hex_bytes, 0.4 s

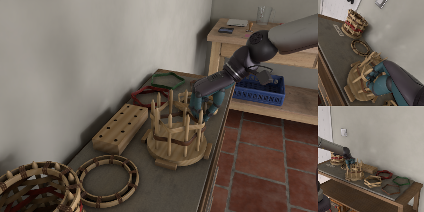R 125 392 589, -9 100 1, -99 -9 -10, 0, tips 16 40 123, 25 51 124, 8 51 126, -10 43 56, -22 41 51. Base. Camera 525, 1 52 86, 100 -1 0

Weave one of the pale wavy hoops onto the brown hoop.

800800800800800800DC67E669086882B8F88358159078428017FE816800800800800800800
